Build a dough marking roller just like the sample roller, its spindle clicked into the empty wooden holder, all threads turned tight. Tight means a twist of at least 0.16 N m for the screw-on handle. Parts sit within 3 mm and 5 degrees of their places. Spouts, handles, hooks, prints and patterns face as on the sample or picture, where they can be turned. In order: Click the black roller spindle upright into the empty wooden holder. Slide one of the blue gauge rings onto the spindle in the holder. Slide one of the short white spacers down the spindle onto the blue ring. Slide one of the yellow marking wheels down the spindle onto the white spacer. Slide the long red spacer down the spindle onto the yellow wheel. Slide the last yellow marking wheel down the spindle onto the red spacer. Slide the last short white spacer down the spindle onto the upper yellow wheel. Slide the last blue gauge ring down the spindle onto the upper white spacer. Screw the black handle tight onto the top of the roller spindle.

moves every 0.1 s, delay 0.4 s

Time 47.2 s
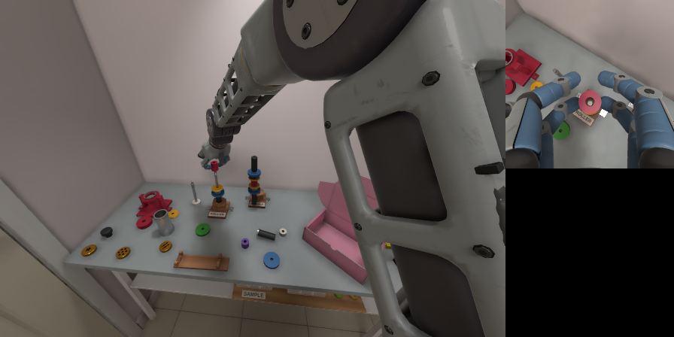C532 R458582405470578555588500548020t519482647i518518646m482520647r482480647e516489297

R500502500501500500500m500492498
R500505500
R500508500502500500500
R500516500m500492497r500508498
R500523499
R501530500
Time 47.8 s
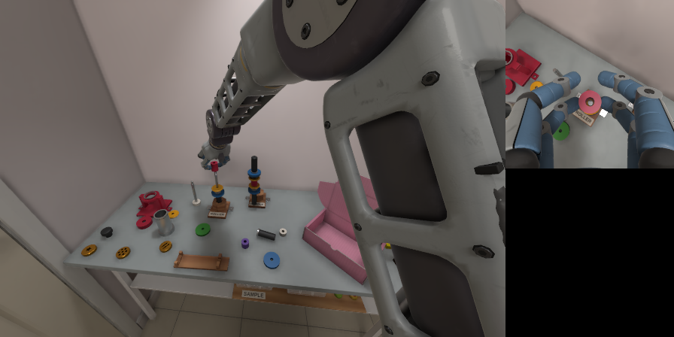C532 R458582404470578555588500548020t519482647i518518646m482520647r482480647e516489297

R500533500m500492497
R500533500r500509497
R500527500
R501518500
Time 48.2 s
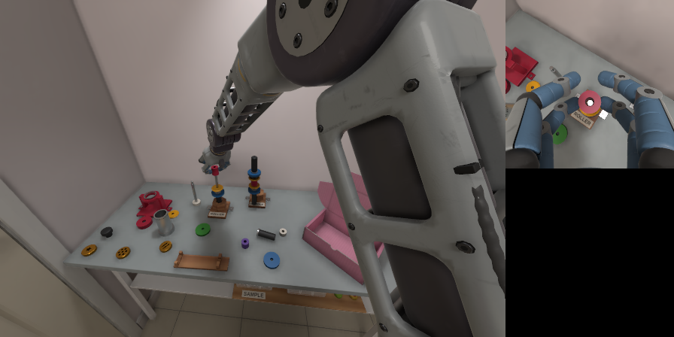C532 R458589404470577556588499548020t519482647i518518646m482519647r482480647e514492300

R501511500m500491498r500510497
R500504500
hold
hold
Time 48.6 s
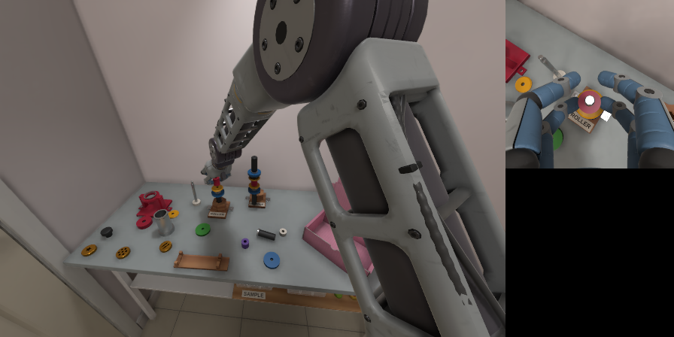C532 R458602405470577556588499548020t519482647i518518646m482519646r482480647e512496304

hold
R502496496t500499500i500501500m500491497r500509497
R504492492t500495500i500505500m500495497r500505497
R507484486t500492500i500508500m500500497r500501498
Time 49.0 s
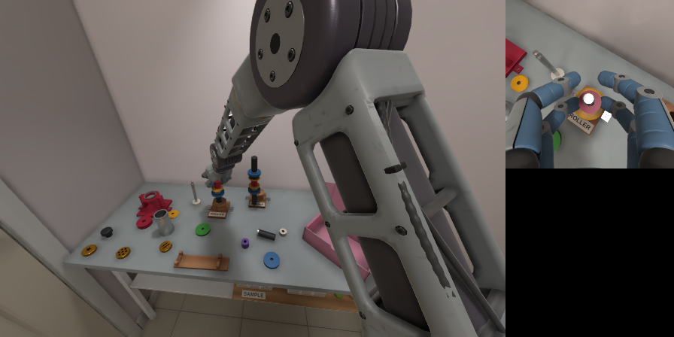C532 R458604405470577556588499548020t519482647i518518646m482519647r482481647e512496305

R509479482t500490500i500511500m500506498r500495498
R508475480500497498500t500489500i500512500m500514500r500486501
R505478481501492494500t500489500i500512500m500518502r500482502
R498482486502486490500t500492500r500485502
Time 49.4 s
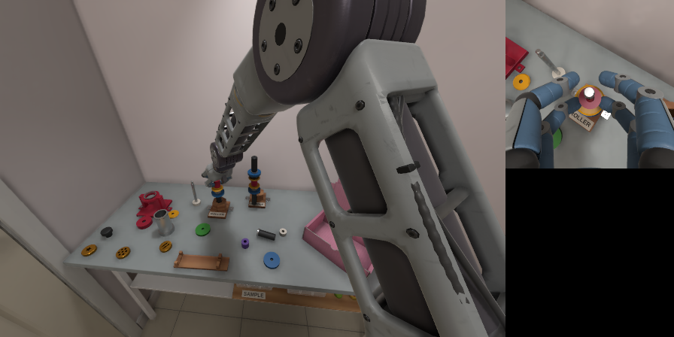C532 R459601402470577557588499548028t519478647i518522646m482517645r482483645e513493302

R491488492503482487500
R486493497503478485500
R483494498503476484500m500502500
R482496499503475484500
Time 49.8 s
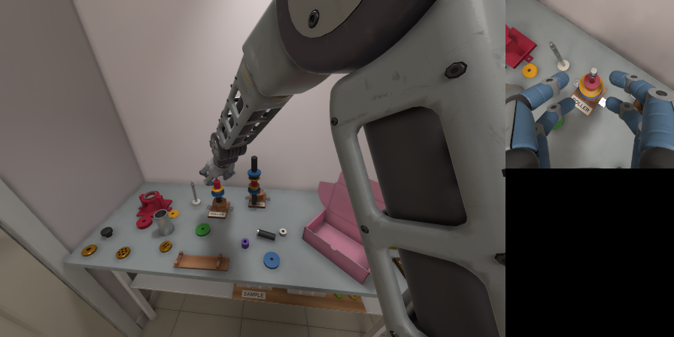C532 R461591394470578555582492557054t519465647i518534646m482533646r482467647e517487293

R481495499504475484500
R482495499504474485500
R481495499504474485500
R482496500503474485500
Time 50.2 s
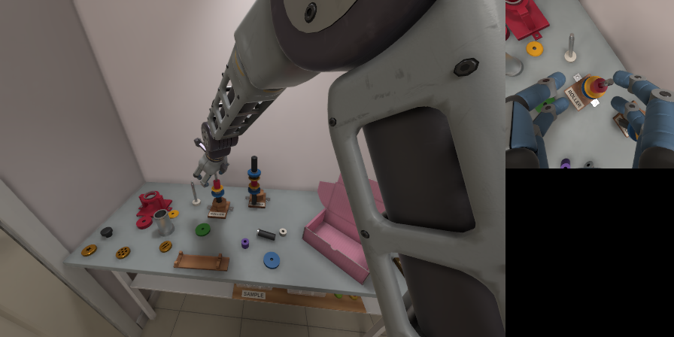C532 R455589393471582548555473579057t519463647i518536646m482537646r482463647e515488294

R482495499503474486500
R482495499503473487500
R482496499503473487500
R482498500503473487500
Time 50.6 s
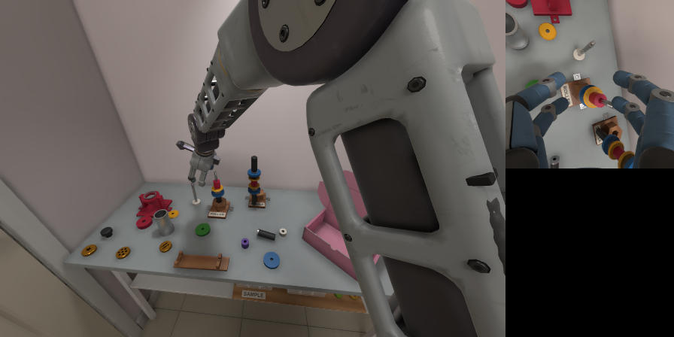C532 R447587392473586542516461591057t519463647i518536646m482537646r482463647e511491296

R482501499503473487500
R482507499501473487500
R482512499500473487500
R482519500498473487500
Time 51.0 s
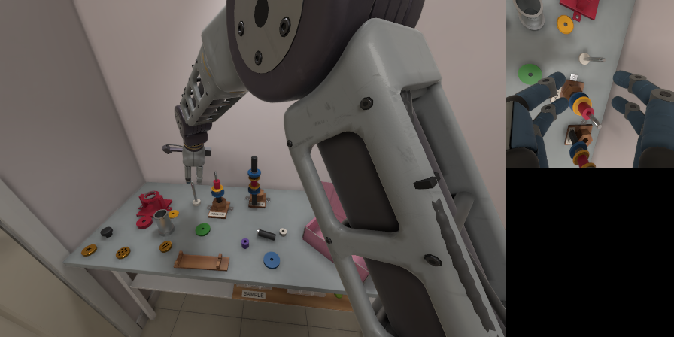C532 R440585392475590536473458587057t519463647i518536646m482537646r482463647e506494298

R482522499498473487500
R482524500497472488500
R482524500497472489500
R482525500496472490500
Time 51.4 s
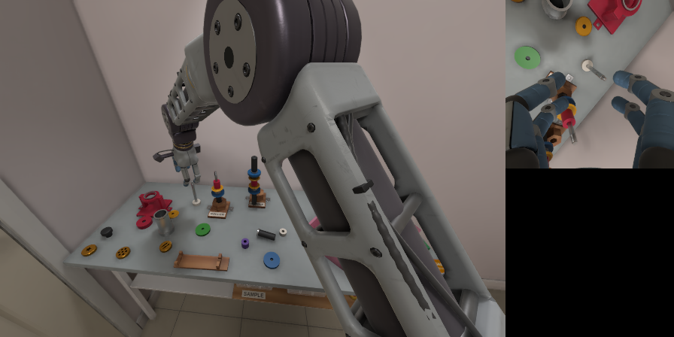C532 R432590391480594527435467568057t519463647i518536646m482537646r482463647e499501303

R482524499497472491500
R482525499497471492500
R482525499496471492500
R482525499496471493500
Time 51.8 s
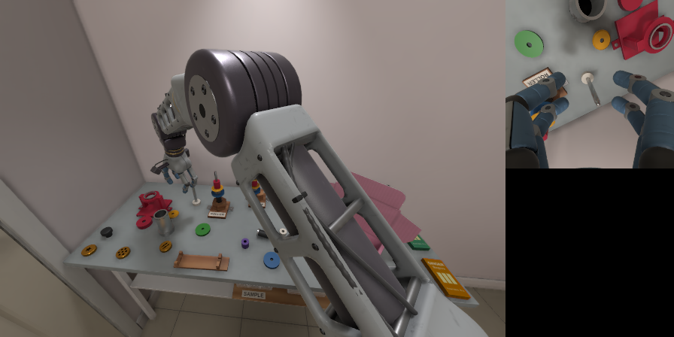C532 R425600391488598516409482538057t519463647i518536646m482537646r482463647e490514311

R482525499496471494500
R482526499496471495500
R483527500497472496500
R486528499498477498500
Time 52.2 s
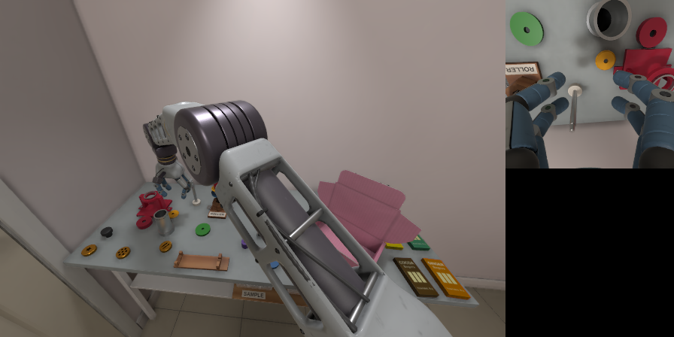C532 R418611390494600507400494498057t519463647i518536646m482537646r482463647e482529316

R489530499498482498500
R493530499499489499500
R496528500499494500500
R499519500
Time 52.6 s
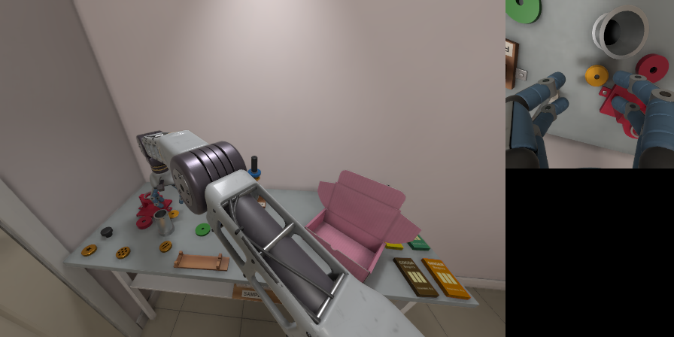C532 R411621390499600501408499461057t519463647i518536646m482537646r482463647e475547320

R500514501500500500500
R500505500
hold
hold
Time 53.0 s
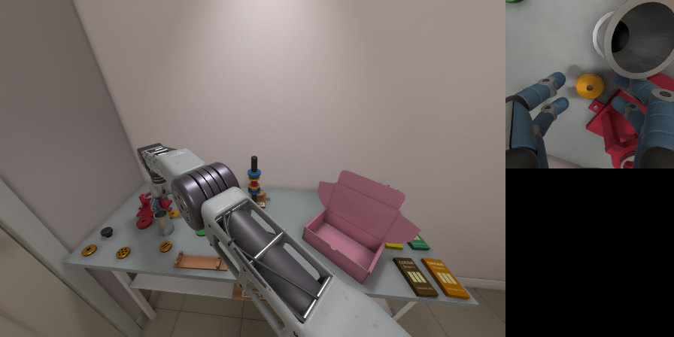C532 R409633389500600499413499451057t519463647i518536646m482537646r482463647e473557321

hold
R501502500
R502505500
R502510500
R501513500
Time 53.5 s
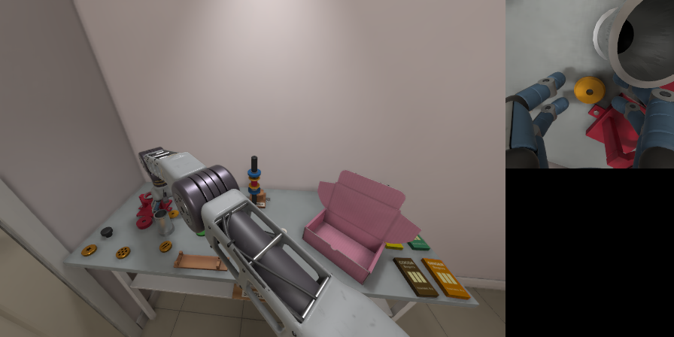C532 R409634390500600500413500451057t519463647i518536646m482537646r482463647e473557321

R501512500
R500507500
R500503500
hold
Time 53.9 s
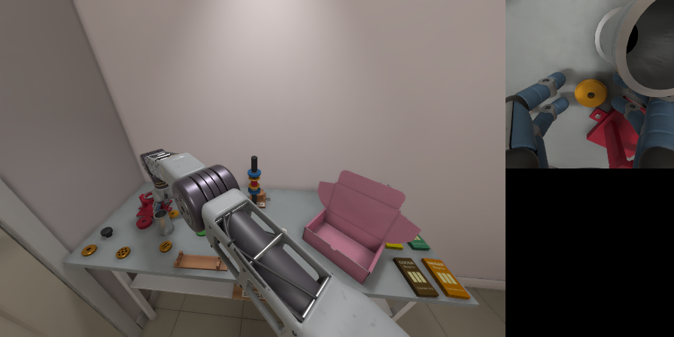C532 R410638390500600500413500451057t519463647i518536646m482537646r482463647e473558322

R500500500
hold
Rt500502500i500498500m500498500r500502500
R500501500t500505500i500495500m500495500r500505500
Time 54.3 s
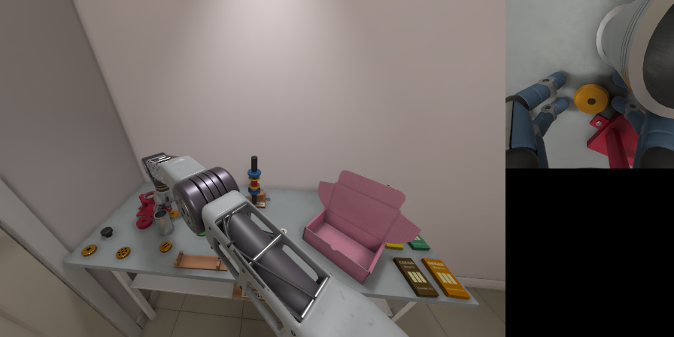C532 R410640390500600500413500451057t519463647i518536646m482537646r482463647e473558322

Rt500509500i500491500m500492500r500509500
R500502500t500511500i500489500m500489500r500512500
Rt500504500i500493500m500492500r500509500
Rt500502499i500496499m500495499r500505499
Rm500496499
hold
R500501500
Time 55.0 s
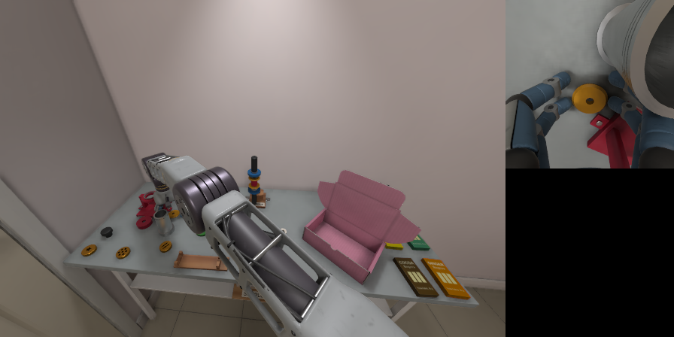C532 R410640390500600500413500451042t519471647i518529647m482531646r482468647e473558322

R500497500
R500492500500501500500
R502485500500505500500
R505480501500510500500
R509477502500518499500
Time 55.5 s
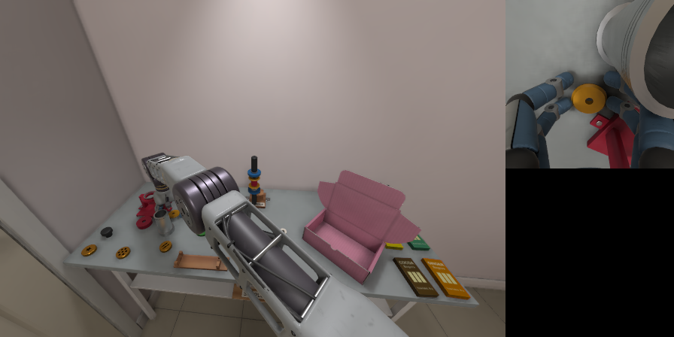C532 R410639390500600500413500451036t519473646i518525646m482530646r482468647e473558322

R511476502499524499500
R513478502499528499500
R514479503500529500500
R515479503500530499500
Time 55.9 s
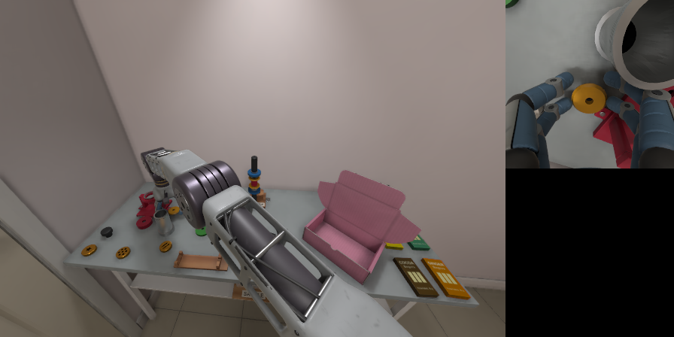C532 R412632390500600500407500464036t519473646i518525646m482530646r482468647e474552321

R515478503500531499500
R515479503500531499500
R515479502501531500500
R515480503501531500500
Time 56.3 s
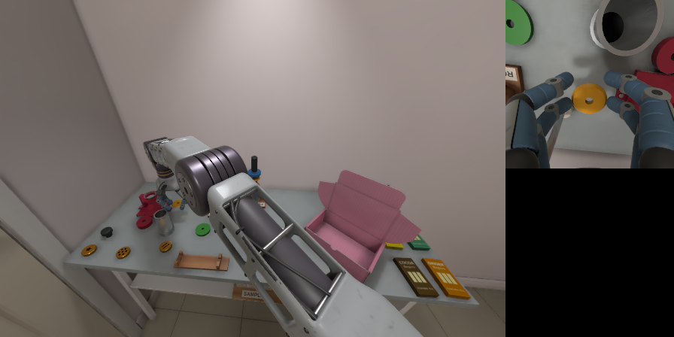C532 R418623391501600499400501504036t519473646i518525646m482530646r482468647e478544321

R514479503500531500500
R514480503500531500500
R514480502501530500500
R515479502501530500500
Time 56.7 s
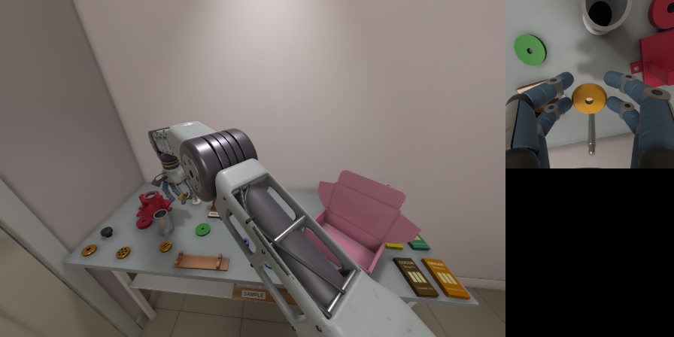C532 R424614392500600500412501547036t519473646i518525646m482530646r482468647e482535320

R515479503500531500500
R515479503500531501500
R514480503501531501500
R515480502501531500500
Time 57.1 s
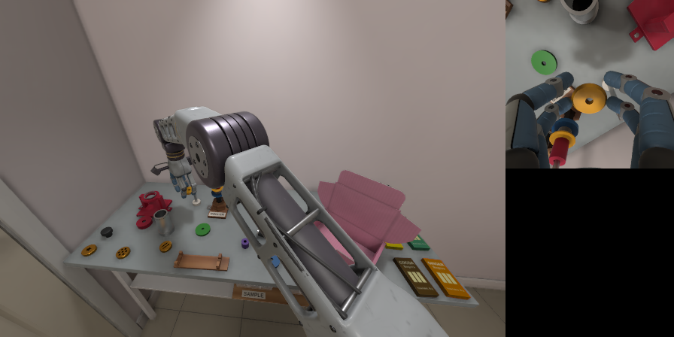C532 R430606393500600500440500580036t519473646i518525646m482530646r482468647e487528319

R515480503501531500500
R515479503501530501500
R514479503501530502500
R514480502501531502500
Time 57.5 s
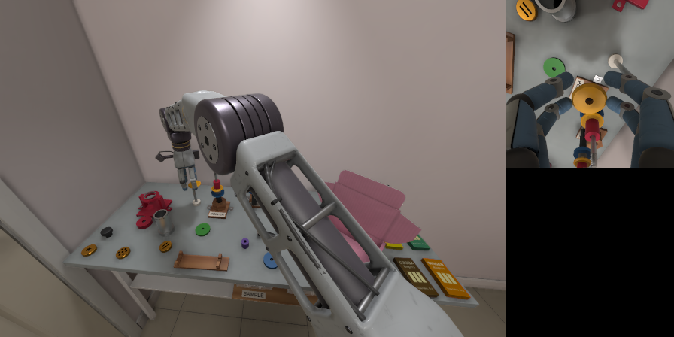C532 R436597394499600501481499598036t519473646i518525646m482530646r482468647e491521318

R515482503501531501500
R518484503500531501500
R520490504499531500500
R524495505498530500500
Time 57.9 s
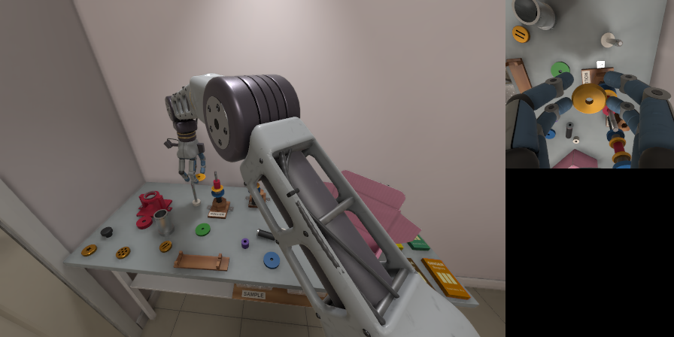C532 R442589395497600503524498597036t519473646i518525646m482530646r482468647e496515316

R526501505498530499500
R527503505498527499500
R522503504498523499500
R517504503498517499500
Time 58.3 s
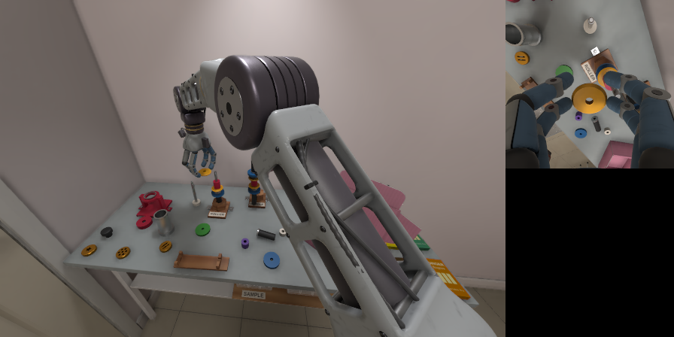C532 R450584397498600503564499577036t519473646i518525646m482530646r482468647e501511315

R510502502499511499500
R505501501
R502501500500502500500
R500500500
